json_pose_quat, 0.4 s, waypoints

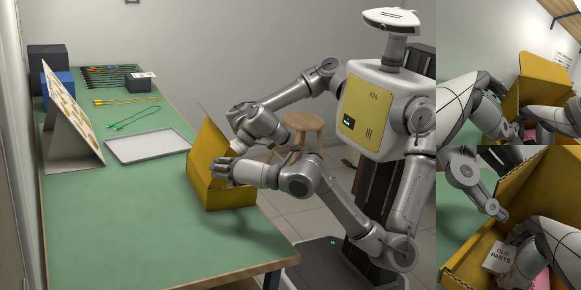R 631 30 839, 3 3 -100, 100 -2 3, 61, tips 12 12 134, 25 86 135, 7 92 136, -11 83 131. L 650 88 935, 8 -86 -50, -95 10 -31, 52, tips 14 -22 133, 26 -89 135, 7 -91 135, -11 -86 131. Base. Camera 1099 1002 1510, -37 -82 -44, -92 38 7
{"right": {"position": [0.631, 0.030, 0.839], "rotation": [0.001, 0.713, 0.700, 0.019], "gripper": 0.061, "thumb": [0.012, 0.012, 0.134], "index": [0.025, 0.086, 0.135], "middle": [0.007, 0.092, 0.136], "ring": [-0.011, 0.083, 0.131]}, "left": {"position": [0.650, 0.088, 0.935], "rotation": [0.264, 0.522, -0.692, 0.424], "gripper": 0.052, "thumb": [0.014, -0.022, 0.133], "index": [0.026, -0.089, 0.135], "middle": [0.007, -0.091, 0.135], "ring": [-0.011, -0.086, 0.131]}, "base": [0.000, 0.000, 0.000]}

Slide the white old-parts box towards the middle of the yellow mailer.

{"right": {"position": [0.631, 0.022, 0.837], "rotation": [0.008, 0.715, 0.699, 0.009], "gripper": 0.046, "thumb": [0.012, 0.033, 0.131], "index": [0.025, 0.079, 0.134], "middle": [0.006, 0.078, 0.134]}, "left": {"position": [0.650, 0.088, 0.934], "rotation": [0.265, 0.522, -0.692, 0.422], "gripper": 0.037, "thumb": [0.010, -0.035, 0.131], "index": [0.024, -0.075, 0.134], "middle": [0.007, -0.084, 0.133], "ring": [-0.011, -0.085, 0.131]}}
